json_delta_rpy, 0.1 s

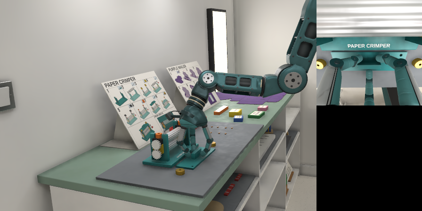R 509 -10 893, 0 0 -100, -84 -54 0, 39, tips 0 -28 153, 24 14 153, -24 14 152. Base. Camera 560 1089 1277, 6 -98 -19, -100 -4 -7

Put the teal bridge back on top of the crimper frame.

{"arm": {"grip": 0.26, "thumb": {"thumb_x": 0.0, "thumb_y": 2.9, "thumb_z": -0.1}, "index": {"index_x": -3.2, "index_y": -1.5, "index_z": -0.1}, "middle": {"middle_x": 1.4, "middle_y": -1.0, "middle_z": 0.1}}}
